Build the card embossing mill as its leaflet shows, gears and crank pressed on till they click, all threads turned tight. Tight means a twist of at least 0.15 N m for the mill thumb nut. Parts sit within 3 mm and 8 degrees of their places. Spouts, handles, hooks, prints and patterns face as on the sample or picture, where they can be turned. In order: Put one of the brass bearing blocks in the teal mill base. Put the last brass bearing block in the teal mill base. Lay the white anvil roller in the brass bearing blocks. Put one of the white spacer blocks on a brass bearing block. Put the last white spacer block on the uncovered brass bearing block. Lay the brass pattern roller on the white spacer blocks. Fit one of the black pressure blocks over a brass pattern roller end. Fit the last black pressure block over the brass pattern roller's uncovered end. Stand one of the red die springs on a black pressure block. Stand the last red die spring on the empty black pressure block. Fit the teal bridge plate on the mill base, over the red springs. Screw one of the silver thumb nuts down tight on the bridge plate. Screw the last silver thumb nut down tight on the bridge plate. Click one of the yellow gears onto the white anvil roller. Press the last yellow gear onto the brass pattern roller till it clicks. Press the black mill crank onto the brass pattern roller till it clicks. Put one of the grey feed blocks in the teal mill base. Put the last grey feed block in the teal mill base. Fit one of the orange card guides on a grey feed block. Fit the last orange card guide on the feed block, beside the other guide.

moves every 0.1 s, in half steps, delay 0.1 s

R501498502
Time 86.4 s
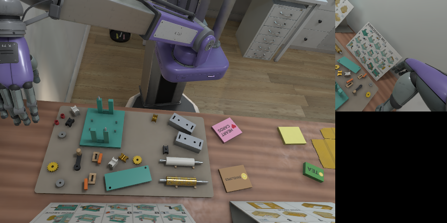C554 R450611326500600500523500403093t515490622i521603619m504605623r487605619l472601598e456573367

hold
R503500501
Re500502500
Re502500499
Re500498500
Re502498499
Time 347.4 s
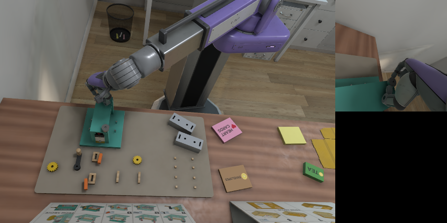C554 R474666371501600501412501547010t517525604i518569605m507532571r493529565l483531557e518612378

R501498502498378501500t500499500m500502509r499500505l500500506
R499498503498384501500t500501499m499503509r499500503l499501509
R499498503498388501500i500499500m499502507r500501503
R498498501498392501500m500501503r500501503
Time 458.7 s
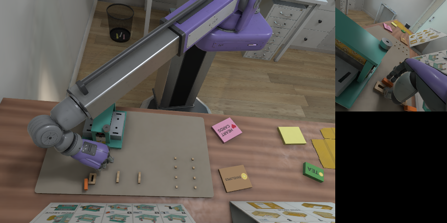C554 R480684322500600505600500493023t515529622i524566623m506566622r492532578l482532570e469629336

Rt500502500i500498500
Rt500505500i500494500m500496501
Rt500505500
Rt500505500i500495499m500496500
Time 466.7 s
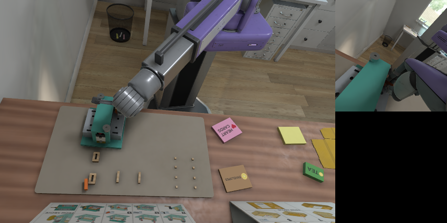C554 R493674365489599498512503599004t515538622i523556621m508557623r492528564l483531557e514618358

R494504501498500487500
R496508502498500492500
R500510500
Rt504523489
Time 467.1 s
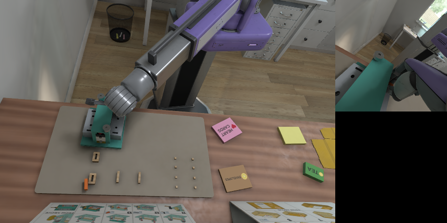C554 R493675365495600498512503599004t515538622i523556621m508557623r492528564l483531557e511620358

hold
R500500500
hold
hold
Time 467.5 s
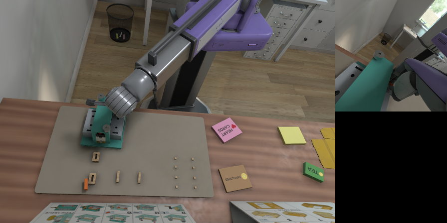C554 R493675365495600498512503599004t515538622i523556622m508557623r492528564l483531557e511620358

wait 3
Rt502512496i499496499m498492497r500500499
Rt500499500i500499500m500499500r500500501l500500501
Ri500501500m500501500r499500500l500500499
R501500502r500500499l501500500
Rt500500499i500501500m500501499r500500499l501500500
Rt500499499i500501500m500501499
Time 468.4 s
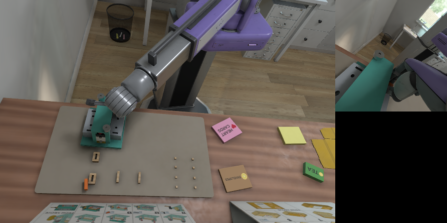C554 R493675365495600498512503599007t515536622i524558622m508559623r492528564l482531556e511619358

Rt500496500i500505501m501505500r500500501l500500501
Rt500492500i500508501m499507500r500501505l500500506
Rt500494501r500501505l500500509
Rl500499508
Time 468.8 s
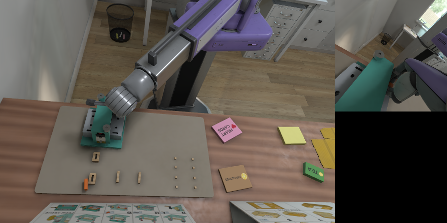C554 R493675365495600498512503599018t515531621i524563623m508564623r492529567l482531559e511620358

Rm499501500r499502508l500501506
Rl500502505
R500486500r499502506l500502504
R500464500r500501503
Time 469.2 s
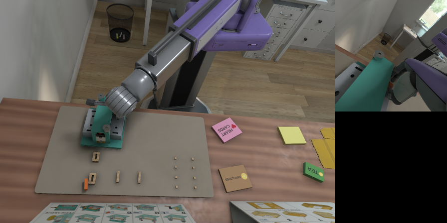C554 R493675365495600498512503599022t515528622i524566623m507566623r491530575l482531566e511620358

R500438500500498500500l500500502
R501412497500496500500
R496406482501484502500l500500502
R489418459501464502500
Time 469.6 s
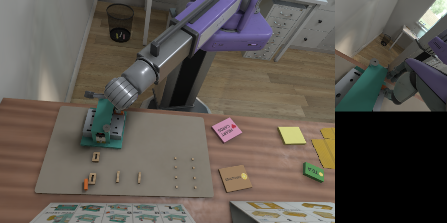C554 R493661365495600497510503599022t515529622i524566623m507566623r491531578l482532569e512606357

R481436438501448502500
R479454430502440504500
R479468428500438504500
R479476428499438503500
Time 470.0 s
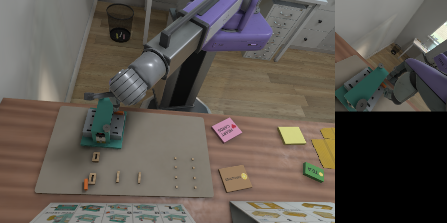C554 R489649352494600496474502596022t515529622i524566623m507566623r491532578l482532570e517597348

R477482429499436503500
R479486428500436504500
R479492430497438504500
R477498429497438504500
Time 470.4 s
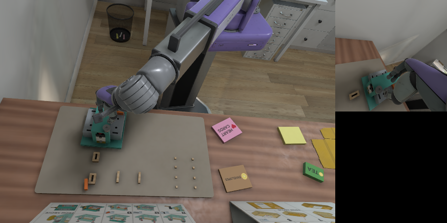C554 R484645337495600494435501576022t515529622i524566623m507566623r491532578l482532570e521595343

R477504429497436504500
R479510428497436504500
R479516430495436503500
R478522431495436503500
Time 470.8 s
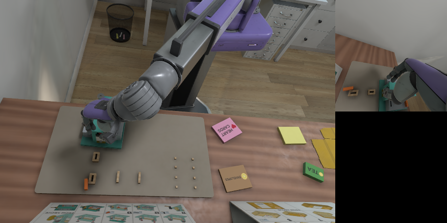C554 R480646324497600492411501545022t515529622i524566623m507566623r491532578l482532570e521596341

R477528429495438503500
R477534429496438502500
R481554438496444502500
R485580456496458502500
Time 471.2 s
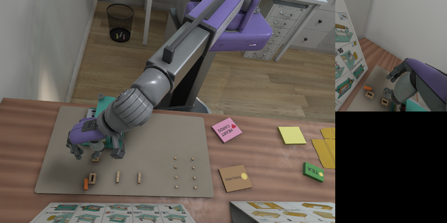C554 R475653308501599489400501498022t515529622i524566623m507566623r491532578l482532570e515604339

R491602473496474502500
R497606488
R499592498
R501568502
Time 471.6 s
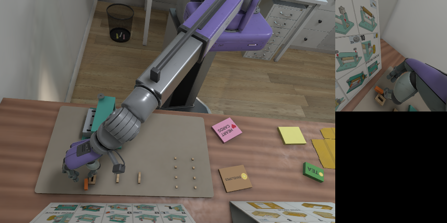C554 R473673303502599488402500482022t515529622i524566623m507566623r491532578l482532570e512621338

R502540504
R501516502
R501502502
hold
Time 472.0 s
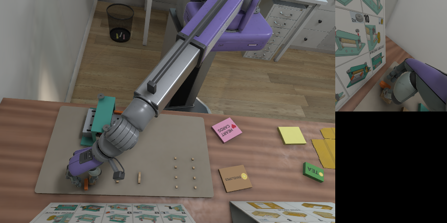C554 R473681303502599488402500482022t515529622i524566623m507566623r491532578l482532570e512626339

hold
R502512499502500499500
R502522499504502498500
R500518500
R501504502
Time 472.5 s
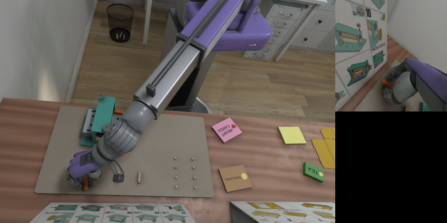C554 R474684303503599489402501483022t515529622i524566623m507566623r491532578l482532570e512628338

hold
hold
Rt500502500i500498500m500499500
Rt500506500i500495500m500496501
hold
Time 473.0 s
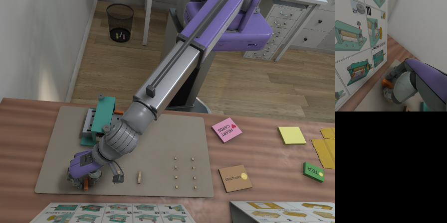C554 R474684303503599489401501483019t515530622i524564623m507565623r491532578l482532570e512629337

Rt500505500i500495499m500495500
Rt500505500i500496499m500494500
Rt500504500i500496500m500494500
Rt500505500i500499500m500494500
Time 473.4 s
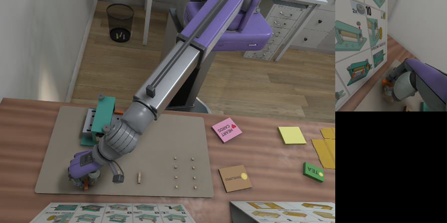C554 R474684303503599489401501483008t515536622i524559622m507559623r491532578l482532570e512629337

Rt500500499m499499499
Rt501506498i500502500m499496498
Rt502515494i499496499m499492496r500499496l501500498
Rt503523489i498491497m499487494l502499496
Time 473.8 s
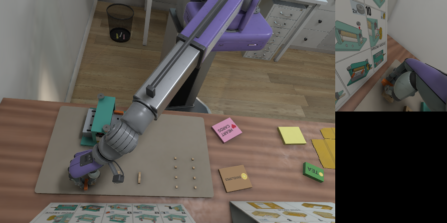C554 R474684303502599489401501483006t516538622i524560622m506557623r491531578l482532570e512629337

Rt502524488i498488496m499486493r500499496
Ri498488496m499486493r500499496l502500496
Rt502522489r500499496l502500496
Rr500499496
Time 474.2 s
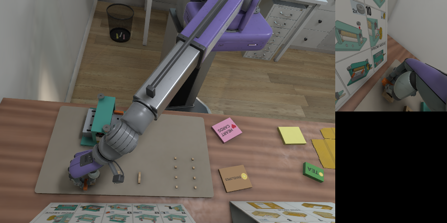C554 R474684303503599489401501483004t516539621i523559622m507557623r492530573l483531564e512629337

Rr500499496l501499496
hold
R501494502r500499496l500499496
R502474504499502503500
R503450507499508503500t501522489r500499496l500500498
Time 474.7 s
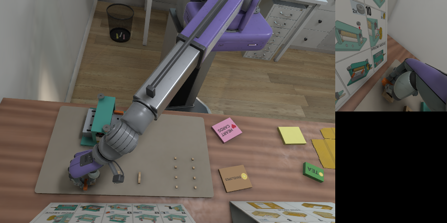C554 R474684303503599489401501483004t516539621i523559622m507557623r492529570l484530560e512628337

R514424524496528502500r500500496l500501499
R524410544496548502500
R530402557495560503500
R531404559495564503500r500500497
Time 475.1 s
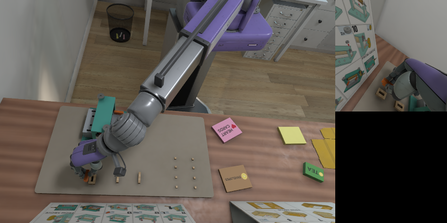C554 R477668309498599487400499506004t516539621i523559622m507557623r492529566l483531557e519613339

R533414559495566504500
R531428560496566506500
R533442559496566506500
R532456558498566505500
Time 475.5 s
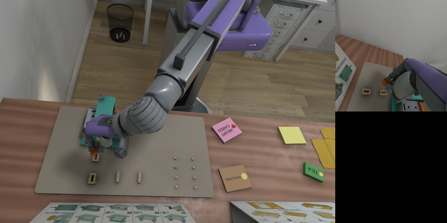C554 R483651321488598485414497550004t516539621i523559622m507557623r492528565l483531557e527601340

R532472558498568505500
R531486556499566507500
R532502558501566506500
R532516558501566506500
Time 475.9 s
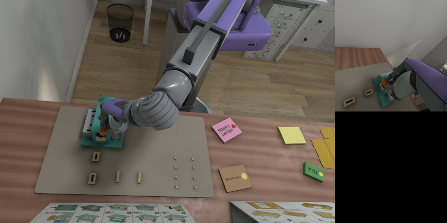C554 R488646331479597490441495581004t516539621i523559622m507557623r492528565l483531557e529599339

R529538555501566506500t500521490
R527560551503560505500
R517584536502540504500
R508596516501518502500
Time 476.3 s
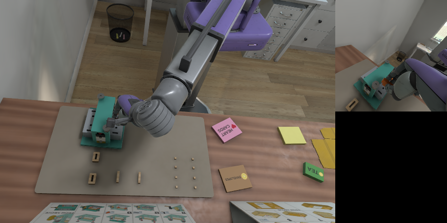C554 R495655344471596502486493599004t515539621i523559622m507557623r492528565l483531557e527610338

R498586505
R491558500501502497500
R492530502
hold
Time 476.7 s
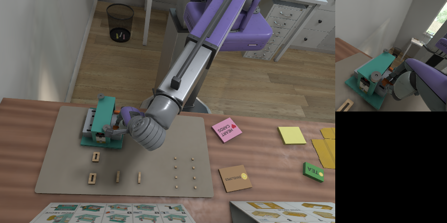C554 R494670345471596504491493599004t515539621i523559622m507557623r492528565l483531557e526620338

hold
hold
hold
R498500501499502503500
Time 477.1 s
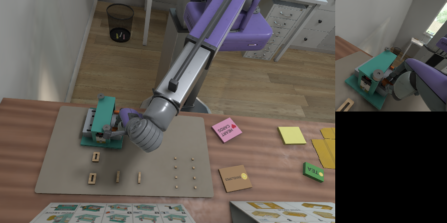C554 R494671345472596504491493599004t515539621i523559622m507557623r492528565l483531557e525621338

R495504503500506504500
R495506503
R498508501501502502500
R501498502500500500500
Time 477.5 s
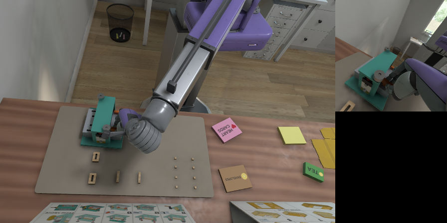C554 R493672345470595505494493600004t515539621i523559622m507557623r492528565l483531557e525622337

R498500501500500500500
hold
hold
hold
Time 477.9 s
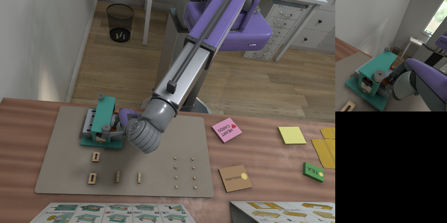C554 R493672345470595505494492600004t515539621i523559622m507557623r492528565l483531557e524623337

R500500500
hold
R502500499
R506496499499500503500
R507494501
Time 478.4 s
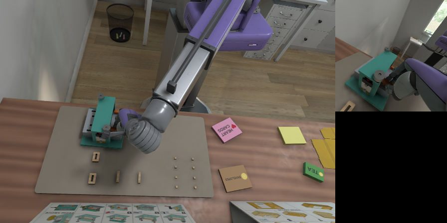C554 R493672345470595505494492600004t515539621i523559622m507557623r492528565l483531557e525622337

hold
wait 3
Ri498488496
Rt500520491
hold
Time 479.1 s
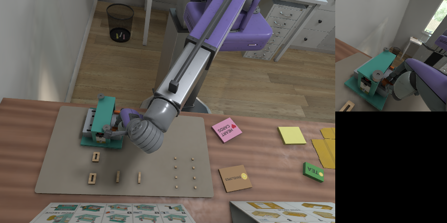C554 R494672345469595505494493600004t515539621i523559622m507557623r492528565l483531557e526622337

hold
R500500500
R496504500
R494506501500502500500
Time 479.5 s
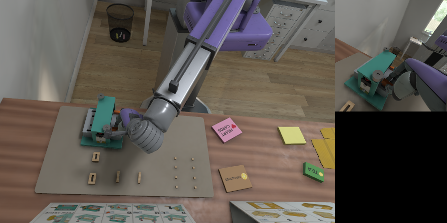C554 R494672345469595505494493600004t515539622i523558622m507557623r492528565l483531557e525622337

R498506501499502498500
R500500500500500500500
hold
R498500501
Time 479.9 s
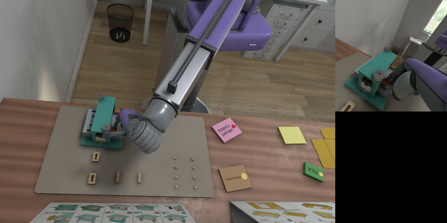C554 R493672345469595505494493600004t515539622i523558622m507557623r492528565l483531557e525623337

hold
hold
hold
R503496501
R507494501
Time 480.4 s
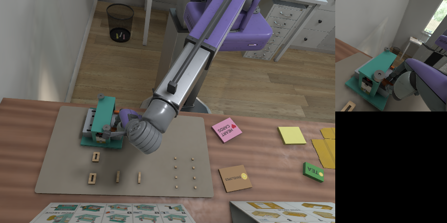C554 R493672345469595505494493600004t514539622i523558622m507557623r492528565l483531557e525622337

R507494501
hold
hold
hold
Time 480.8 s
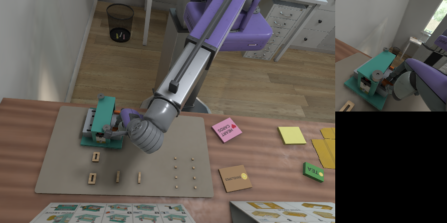C554 R494671345469595505494493600004t514539622i523558622m507557623r492528565l483531557e526622337

R498500501497502499500
R494500501494506501500
R494504501494506501500
R496506502496504500500
R498508501496502497500
